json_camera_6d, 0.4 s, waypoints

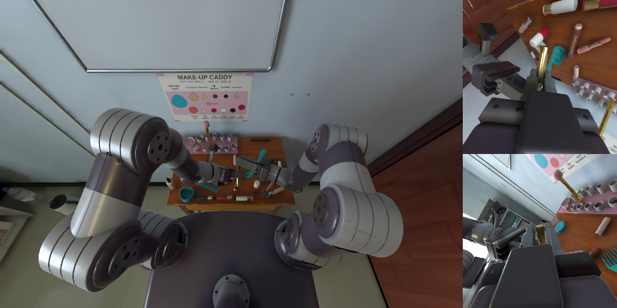R 38 28 682, -89 -33 31, 38 -18 91, 24. L 24 78 691, 68 10 72, -71 -15 69, 16. Base. Head 0 57. Camera 1546, 0 -54 -84
{"right": {"position": [0.038, 0.028, 0.682], "rotation": [0.250, -0.926, -0.283, 0.378, -0.176, 0.909], "gripper": 0.024}, "left": {"position": [0.024, 0.078, 0.691], "rotation": [-0.175, 0.984, 0.031, -0.708, -0.148, 0.690], "gripper": 0.016}, "base": [0.000, 0.000, 0.000], "head": [0.001, 0.998]}

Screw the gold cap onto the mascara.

{"right": {"position": [0.064, 0.023, 0.683], "rotation": [0.090, -0.859, -0.504, 0.453, -0.415, 0.789], "gripper": 0.027}, "left": {"position": [0.014, 0.056, 0.705], "rotation": [-0.400, 0.905, 0.141, -0.656, -0.391, 0.646], "gripper": 0.001}, "base": [0.000, 0.000, 0.000], "head": [0.003, 0.997]}
